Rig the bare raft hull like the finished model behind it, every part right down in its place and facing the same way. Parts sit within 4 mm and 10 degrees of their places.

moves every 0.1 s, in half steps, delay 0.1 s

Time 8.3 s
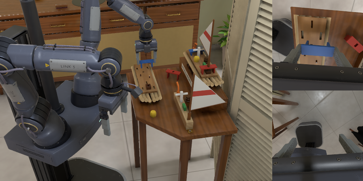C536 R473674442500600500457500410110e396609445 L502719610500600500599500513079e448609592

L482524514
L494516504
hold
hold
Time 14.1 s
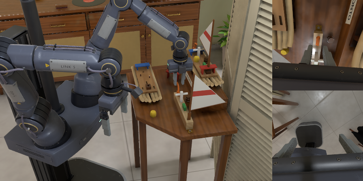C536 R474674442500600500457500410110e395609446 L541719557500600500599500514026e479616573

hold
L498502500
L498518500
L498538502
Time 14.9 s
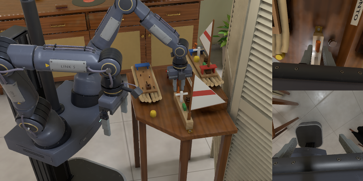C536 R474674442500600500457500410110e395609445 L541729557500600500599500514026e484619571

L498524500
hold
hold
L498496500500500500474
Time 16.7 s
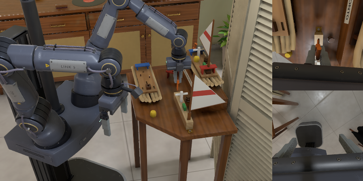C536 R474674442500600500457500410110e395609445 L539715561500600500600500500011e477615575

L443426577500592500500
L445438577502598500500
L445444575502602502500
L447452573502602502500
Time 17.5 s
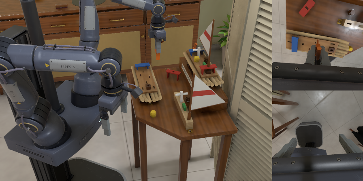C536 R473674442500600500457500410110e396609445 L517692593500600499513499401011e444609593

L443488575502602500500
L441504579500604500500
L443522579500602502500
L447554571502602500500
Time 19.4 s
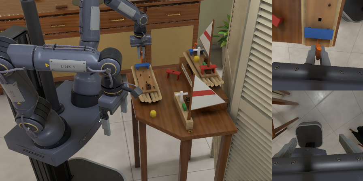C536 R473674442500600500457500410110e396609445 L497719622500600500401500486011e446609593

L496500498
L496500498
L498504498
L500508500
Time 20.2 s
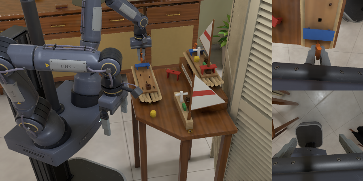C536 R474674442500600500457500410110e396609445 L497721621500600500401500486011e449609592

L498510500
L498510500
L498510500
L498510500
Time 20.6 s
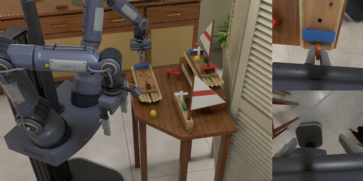C536 R474674442500600500457500410110e396609445 L497724621500600500401500486011e452609591

L498510500
L498510500
L498510500
L498510500
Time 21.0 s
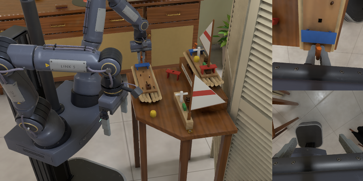C536 R474674442500600500457500410110e396609445 L497726621500600500401500486011e455609590

L498510500
L498510500
L498508500
hold
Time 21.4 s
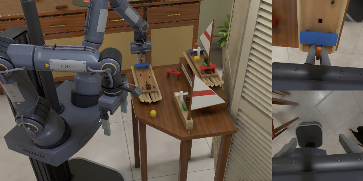C536 R474674442500600500457500410110e396609445 L497729622500600500401500486011e458610590

L498500498500502500510
hold
hold
hold
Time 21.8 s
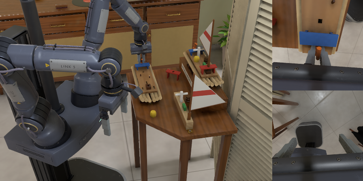C536 R474674442500600500457500410110e396609445 L497729621500600500401500487011e459610589

hold
hold
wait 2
L498472500
L498444500
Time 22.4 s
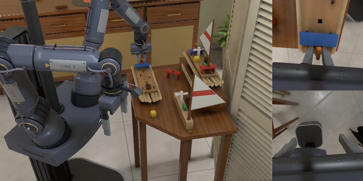C536 R474674442500600500457500410110e396609445 L497729621500600500401500487021e459610589

L498424500
L502420494500498500507
L522434460
L543456426500500500523
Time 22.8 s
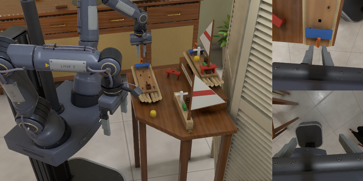C536 R473674443500600500457500410110e396609445 L498713620500600500401500486021e442609594

L557470405
L559480401498500500540
L561486399
L561488399498500500522
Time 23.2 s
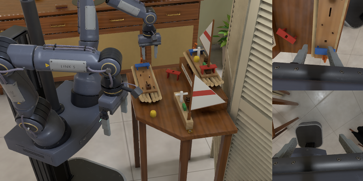C536 R474674442500600500457500410110e396609445 L510708600500600500401500486058e442609595

L559492397
L559494399500500500500
L559496399
L559500399e565504445
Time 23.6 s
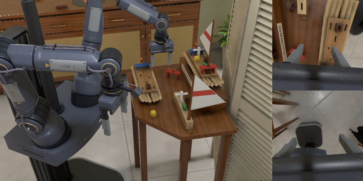C536 R474674442500600500457500410110e396609445 L523706578499600500401499486072e454609588

L557504403e563508437
L559508401
L557516403
L553524411
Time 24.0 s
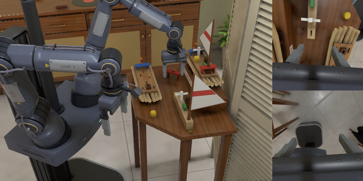C536 R473674442500600500457500410110e395609445 L536708556499600500401499486072e468611575

L539534436
L522540462
L508526486
L500508498
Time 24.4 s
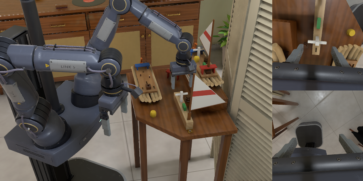C536 R474674442500600500457500410110e395609446 L543715543499600500401499486072e479616564

hold
hold
L498520500
L498542502
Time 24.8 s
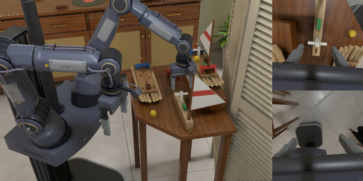C536 R473674442500600500457500410110e395609446 L543716544500600500401500486072e479616564

L498552502
L500546502
L498528500
hold
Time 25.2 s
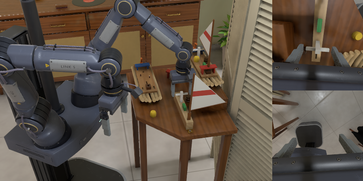C536 R474674442500600500457500410110e395609445 L543726544500600500401500486072e484619562

hold
L498498500500500500475
hold
hold
hold
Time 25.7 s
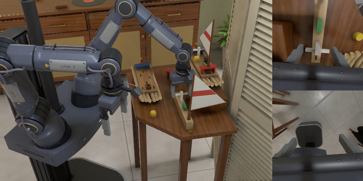C536 R473674442500600500457500410110e395609446 L543727544500600500401500486072e484619562

hold
hold
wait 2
L498472500
L494448506
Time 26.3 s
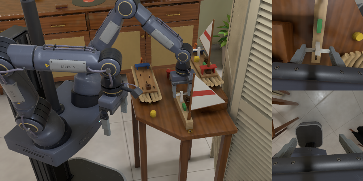C536 R473674442500600500457500410110e395609446 L543727544500600500401500486059e484619562

L476438534
L453448563
L437462585
L429474595
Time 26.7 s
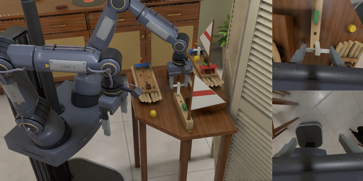C536 R473674442500600500457500410110e395609446 L538716550500600500401500486059e475614569

L427482597
L425488599
L425492599
L425496599
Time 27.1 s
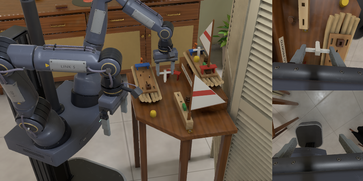C536 R473674442500600500457500410110e395609446 L524711571500600500401500486059e460609584

L423500601
L427504597
L433510591
L439518581
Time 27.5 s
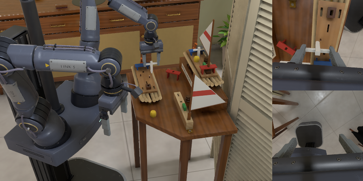C536 R473674442500600500457500410110e396609445 L508712593500600500401500486059e443609594

L461524550
L484526520
L494518506
hold
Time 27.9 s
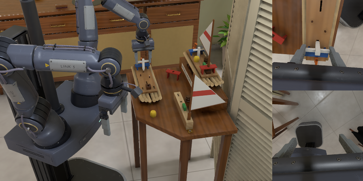C536 R473674442500600500457500410110e396609445 L500716604500600500401500487059e439609595

hold
hold
L500500500
L498506500
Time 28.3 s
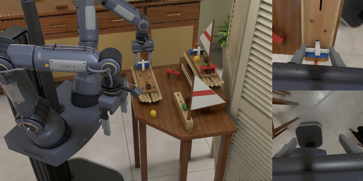C536 R473674442500600500457500410110e396609445 L499717605500600500401500486059e440609595

L498508500
L500504498
hold
L502500498
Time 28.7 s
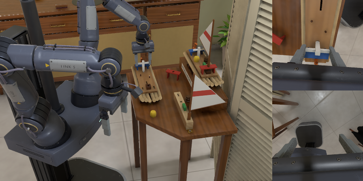C536 R474674442500600500457500410110e396609445 L500719605499600500401499486059e442609594

L500504498
L498506500
L498510502
L498510502
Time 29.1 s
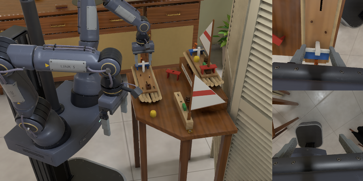C536 R473674442500600500457500410110e396609445 L500720604499600500401499486059e443609594

L498506500
L498502500
L498500500500500498510
hold
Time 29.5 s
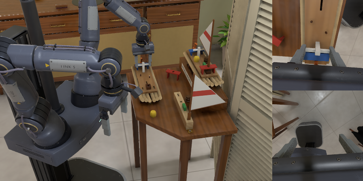C536 R473674442500600500457500410110e396609445 L500721605500600500401500486059e444609593

hold
hold
hold
hold
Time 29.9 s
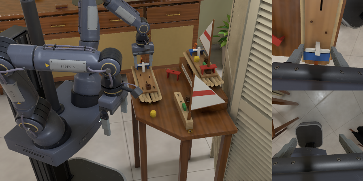C536 R474674442500600500457500410110e396609445 L500721605500600500401500486069e444609594

hold
hold
hold
L500470498
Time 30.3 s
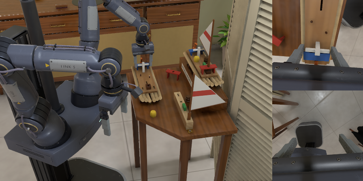C536 R474674442500600500457500410110e396609445 L500721605500600500401500486069e444609594

L506442488500500500492
L527446454498500500500
L551468415496500500477
L565488395
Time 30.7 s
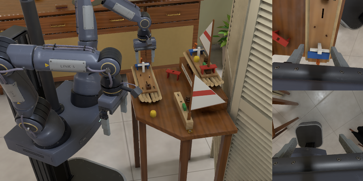C536 R473674443500600500457500410110e396609445 L504712598500600499401500486069e438609596

L567496389496500500462
L565502391494500500500
L567504389494500498485
L569508387494500498500e579504435
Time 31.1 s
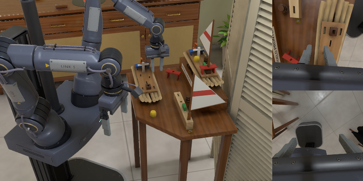C536 R474674442500600500457500410110e396609445 L518711574500600496401499486026e452609589

L569510389494500498500
L567514391494500498500
L565520393494500498500
L565526391494500498500
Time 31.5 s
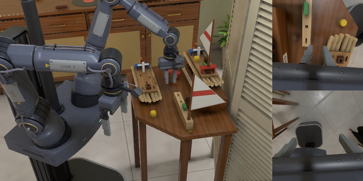C536 R474674442500600500457500410110e396609445 L533714550500600493401499486026e468611575

L561534399494500498500
L545540429
L528542458
L512526482498500498500
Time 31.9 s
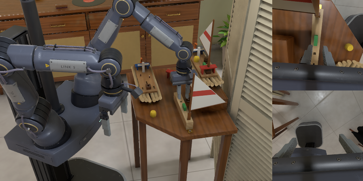C536 R474674442500600500457500410110e395609446 L544722531501600490401499486026e482618561

L502508496
hold
hold
hold
hold
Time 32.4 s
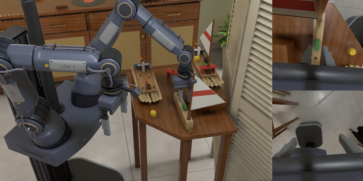C536 R473674442500600500457500410110e395609446 L545725530501599489401500487026e485620559

hold
L500498502
hold
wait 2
L498520502
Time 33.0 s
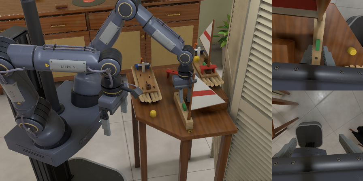C536 R473674442500600500457500410110e395609446 L545725530501599489401500486026e485620559

L498538502
L498546500
L500540500
L498526500
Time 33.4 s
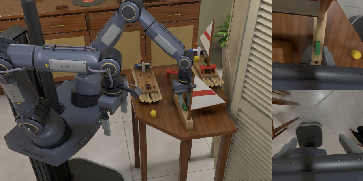C536 R474674442500600500457500410110e395609446 L545732530501599490401500486026e488622558

hold
hold
L498498502500500500474
L498498502
hold
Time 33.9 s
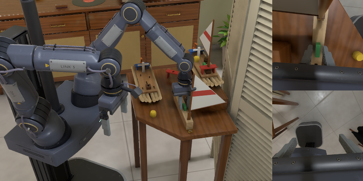C536 R473674442500600500457500410110e395609446 L545735530501599490401500486026e490624557

hold
hold
hold
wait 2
L498472500
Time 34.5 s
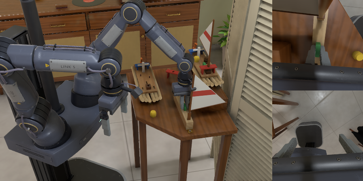C536 R473674442500600500457500410110e395609446 L545735530501599490401500486011e490624557

L498444500
L498426500
L492424508e464472512
L470430536
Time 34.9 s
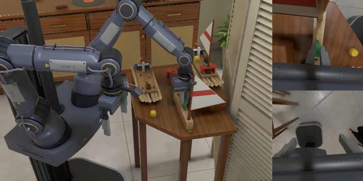C536 R473674442500600500457500410110e395609446 L545725530502599489401500487011e485620559

L441442565
L423456585
L417468591
L413476597
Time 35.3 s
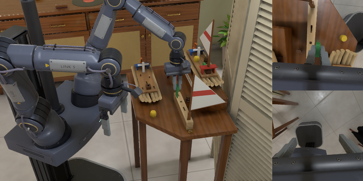C536 R473674442500600500457500410110e395609446 L535712542502599489401500486011e472612571

L413484599
L413492599
L413502597
L419518589
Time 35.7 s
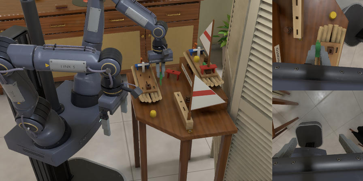C536 R473674442500600500457500410110e396609445 L517709563502599489401500486011e453608588

L431534575
L457540548
L482536520
L496520504
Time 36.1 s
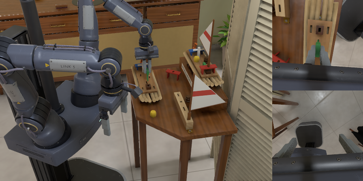C536 R473674443500600500457500410110e396609445 L504715578501599489401500486011e441609596

L498506500
hold
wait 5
L498498498
hold
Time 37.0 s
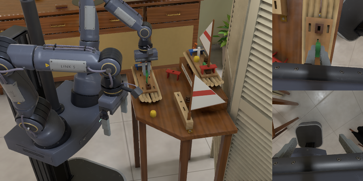C536 R474674442500600500457500410110e396609445 L503718579501599490401500486011e443609595

hold
hold
L498502500
L498506500
L498508500
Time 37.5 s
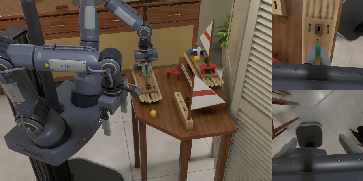C536 R473674442500600500457500410110e396609445 L503718578501599489401500486011e443609595

L500504502
hold
L500500504
L498502502
